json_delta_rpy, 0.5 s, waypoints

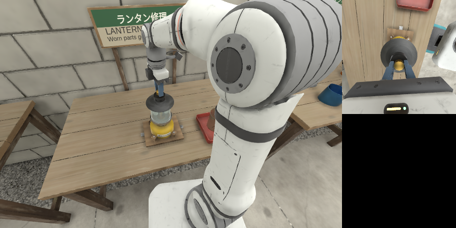R 478 142 305, 0 0 -100, -94 -34 0, 27. Camera 2 141 676, 67 -7 -74, -11 -99 0

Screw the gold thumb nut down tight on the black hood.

{"arm": {"position": {"x": -0.4, "y": 1.0, "z": -0.3}, "rotation": {"roll": 0.2, "pitch": -0.6, "yaw": -66.0}, "grip": 0.00}}
